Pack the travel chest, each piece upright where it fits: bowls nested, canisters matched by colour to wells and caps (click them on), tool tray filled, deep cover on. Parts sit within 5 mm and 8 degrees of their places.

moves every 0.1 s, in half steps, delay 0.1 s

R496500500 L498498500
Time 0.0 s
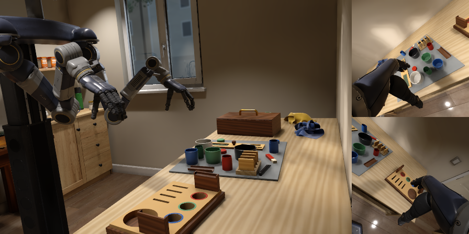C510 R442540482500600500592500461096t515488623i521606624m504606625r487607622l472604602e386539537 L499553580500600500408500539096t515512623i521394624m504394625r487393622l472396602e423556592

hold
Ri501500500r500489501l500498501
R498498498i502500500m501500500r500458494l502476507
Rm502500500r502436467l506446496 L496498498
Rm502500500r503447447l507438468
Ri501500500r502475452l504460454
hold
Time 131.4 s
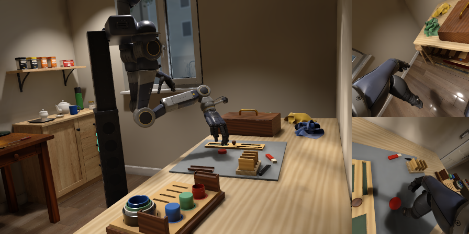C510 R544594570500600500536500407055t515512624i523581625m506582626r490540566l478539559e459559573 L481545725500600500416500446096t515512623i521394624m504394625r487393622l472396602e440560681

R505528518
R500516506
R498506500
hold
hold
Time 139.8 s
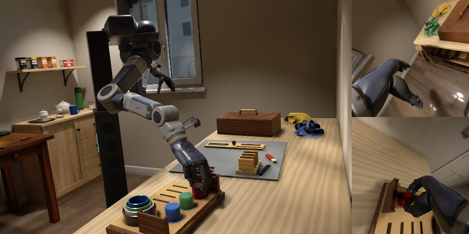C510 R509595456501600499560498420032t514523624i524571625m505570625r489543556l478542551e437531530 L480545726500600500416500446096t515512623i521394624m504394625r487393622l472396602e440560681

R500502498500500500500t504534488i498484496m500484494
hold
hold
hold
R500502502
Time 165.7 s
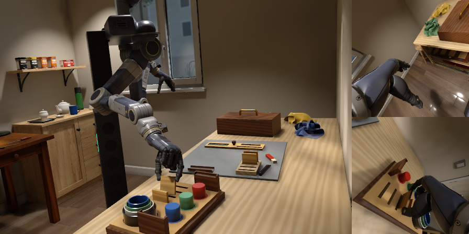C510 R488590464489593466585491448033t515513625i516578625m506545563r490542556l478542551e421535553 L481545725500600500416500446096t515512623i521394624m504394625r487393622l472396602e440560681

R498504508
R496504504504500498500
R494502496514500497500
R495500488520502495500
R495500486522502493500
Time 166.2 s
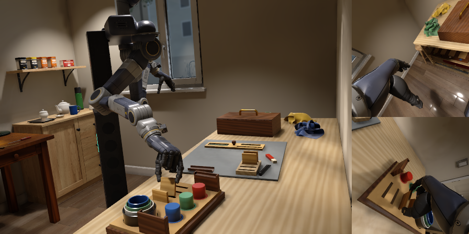C510 R487591466490595471585493447033t515513625i516578625m506545563r490542556l478542551e421534552 L481545725500600500416500446096t515512623i521394624m504394625r487393622l472396602e440560681

R495500486522502493500
R497500486520500493500
R497500488520500493500
R495502488518500493500
R494504490516500491500
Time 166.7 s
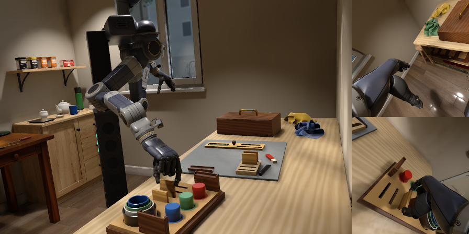C510 R486592462496600491584498445033t515513625i516578625m506545563r490542556l478542551e422529542 L481545725500600500416500446096t515512623i521394624m504394625r487393622l472396602e440560681

R496506494510500494500
R498508500
R500508502
R500510502
R500510502
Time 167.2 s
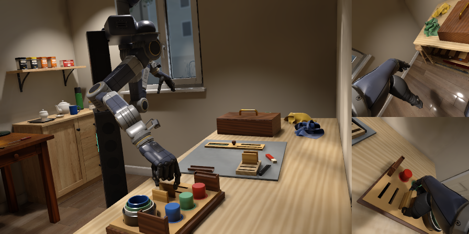C510 R486594461500600499584500445033t515513625i516578625m506545563r490542556l478542551e424529539 L481545725500600500416500446096t515512623i521394624m504394625r487393622l472396602e440560681

R500510502
hold
R500502502
hold
hold
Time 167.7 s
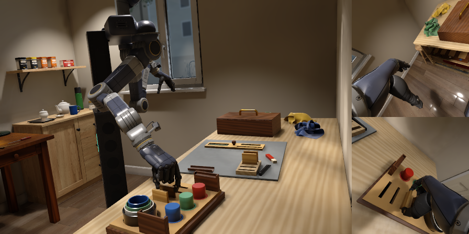C510 R486596461500600499584500445033t515513625i516578625m506545563r490542556l478542551e425529539 L481545725500600500416500446096t515512623i521394624m504394625r487393622l472396602e440560681

Rt501515498i501485498
R498500500t500502500i500497500
Rt500499500i500501500
Rt500497500i500502500
Rt500497500i500503500
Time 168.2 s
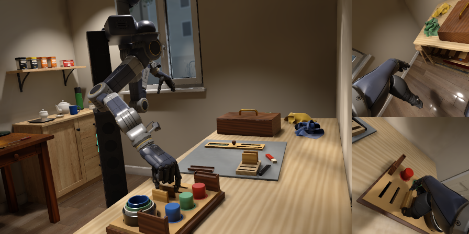C510 R486596461500600499584500445036t515511625i515579625m506545563r490542556l478542551e425529539 L481545725500600500416500446096t515512623i521394624m504394625r487393622l472396602e440560681

Rt500494500i500507500m500500502r500499502l500499501
Rt500496500m500499505r501497503
Rt500498500m500500506r500499506l501498505
R500492502m500500506r500499504l501499504
R500476502m500500506r500500503l501499506
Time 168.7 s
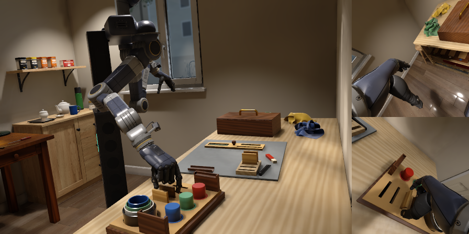C510 R486596461500600499584500445044t515506625i515586625m506544567r490540559l478541552e425530539 L481545725500600500416500446096t515512623i521394624m504394625r487393622l472396602e440560681

R506462504i500501500m500499505r500501504
R519456515t500499500l500499504e498504508
R537458530r500501503l500500502e501512512
R560464547500498500500r500500502l500500501
R575472560500496500500r500499501
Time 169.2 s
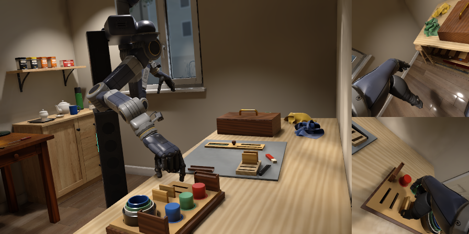C510 R490587464500600499584499445045t515506625i515587625m506543574r490541565l478539559e424529540 L481545725500600500416500446096t515512623i521394624m504394625r487393622l472396602e440559681

R583478566500494500500r500499501
R585482566500494500500
R585484566502494500500
R585488566502494500500
R587492566500494500500
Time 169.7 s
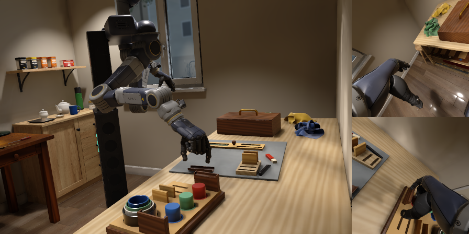C510 R513581482500600499586500449045t515506625i515587625m506543574r490540566l478539559e427531539 L481545725500600500416500446096t515512623i521394624m504394625r487393622l472396602e440560681

R587494568500494500500
R585496568500494500500
R585498566500494500500
R585500566500494498500
R583504566500494498500e563512477
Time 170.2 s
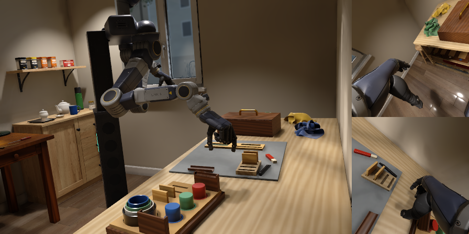C510 R538580500499600499589500454045t515506625i515587625m506543574r490540566l478539559e440536533 L481545725500600500416500446096t515512623i521394624m504394625r487393622l472396602e440560681

R583510566500494500500e569510477
R579516562500496500500
R565524553
R548526538500498498500
R527524523
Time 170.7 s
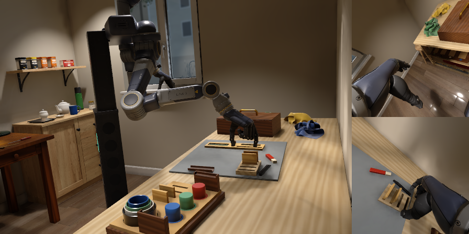C510 R560584517499600500591501458045t515506625i515587625m506543574r490540566l478539559e458540529 L481545725500600500416500446096t515512623i521394624m504394625r487393622l472396602e440560681

R507520510
hold
R498500500
hold
hold
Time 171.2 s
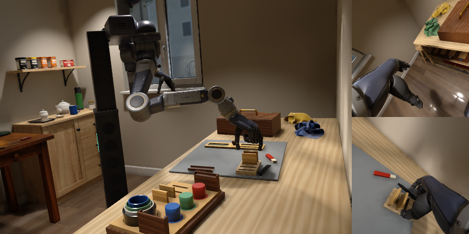C510 R564588520500600500591500459045t515506625i515587625m506543574r490540566l478539559e461542530 L481545725500600500416500446096t515512623i521394624m504394625r487393622l472396602e440560681

R498512500500498500500
R496526500t500503500i500497500
R496530500i500496500
R498524500t500509500i500490500m500500498r500500498l501500498
R498514500t500503500i500495500m500500501r499500500l501500500
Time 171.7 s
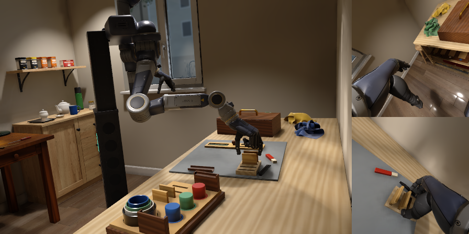C510 R564594520500600500591500460041t515508625i515584625m506543574r490540566l478539559e461543531 L481545725500600500416500446096t515512623i521394624m504394625r487393622l472396602e440560681

R498506502t500503500i500495500m500500501r500500501
Ri500497500m500500501r500500501
R498500500t501511499i501488499m500500498r500500498l500500499
R498500500t502520497i502480496m500500497r500500497l500500497
Rt501523496i502478495m500500497r500500497
Rt501525496i502476495m500500497r500500497l501500497
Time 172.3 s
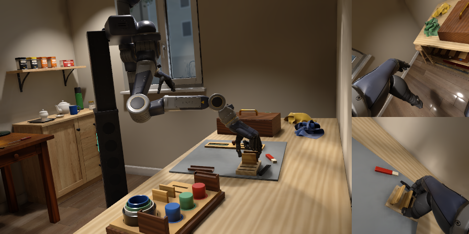C510 R564595520500600500591500460034t515512625i515578625m506543573r490540564l479539558e461543532 L481545725500600500416500446096t515512623i521394624m504394625r487393622l472396602e440560681

Rm500500497r500500497
R498496500m500500497l501501498
R498482500m500500497r500500497l500500498
R498464500
R496446500m500500497r500501497l500500498
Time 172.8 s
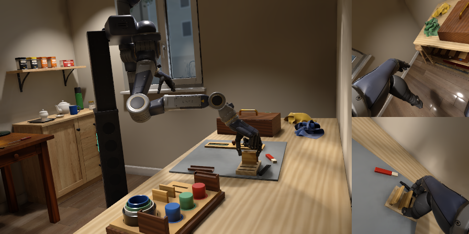C510 R564593520500600500591500460033t515512624i515577625m506543568r490540560l479540554e461543532 L481545725500600500416500446096t515512623i521394624m504394625r487393622l472396602e440560681

R490434496498502500500
R471436483496502502500m500500497r500501498l500501498
R449444469494502502500
R430454457492502502500
R420464448492504502500m500501499r500501499l500501499
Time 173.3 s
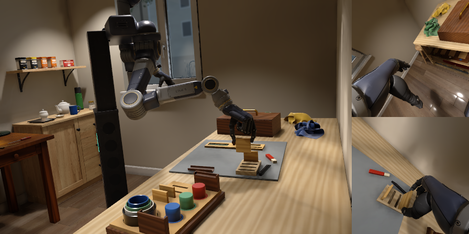C510 R556577515499600496591499458033t515512624i515577625m506543564r490541557l478541552e457539528 L481545725500600500416500446096t515512623i521394624m504394625r487393622l472396602e440560681

R417474446490504504500
R415478446488504503500
R413484446488506503500m500501499r499502499
R413488446488506503500
R415494444488506503500
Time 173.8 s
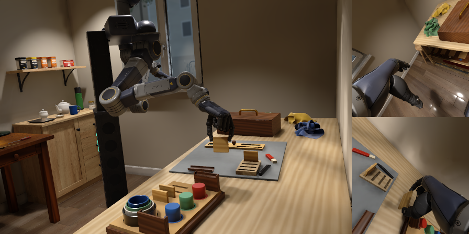C510 R533571499496599485589496454034t515512624i515577625m506545563r490542556l478542551e437534533 L481545725500600500416500446096t515512623i521394624m504394625r487393622l472396602e440560681

R415498444486506505500
R415502444486504505500e452490542
R415506444488504503500e461502550
R415514444490506504500e466500546
R417522446490506504500e466488534
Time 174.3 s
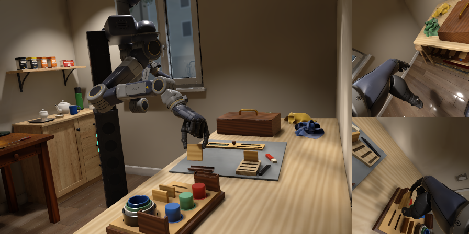C510 R509571483492596473587494450034t515512624i515577625m506545562r490543556l478542551e423531544 L481545725500600500416500446096t515512623i521394624m504394625r487393622l472396602e440560681

R424532452490504504500e471486527
R438544459492502504500e481494523
R461552474
R483556489498502500500
R494544496
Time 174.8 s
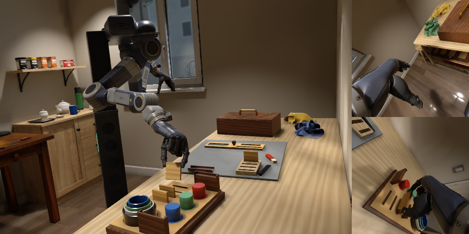C510 R492583472489594467585492449034t515512624i515577625m506545562r490543556l478542551e417529551 L481545725500600500416500446096t515512623i521394624m504394625r487393622l472396602e440560681

R498528500498500500500
R500514502
hold
hold
hold
hold
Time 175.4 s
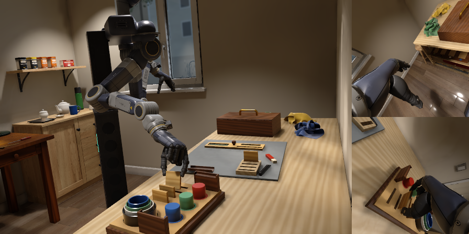C510 R492589472489593466585492448034t515512624i515577625m506545562r490543556l478542551e418532553 L481545725500600500416500446096t515512623i521394624m504394625r487393622l472396602e440560681

hold
R500500500
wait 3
R502502502
R504506502
R504508504502502500500
R502506506
R502504506
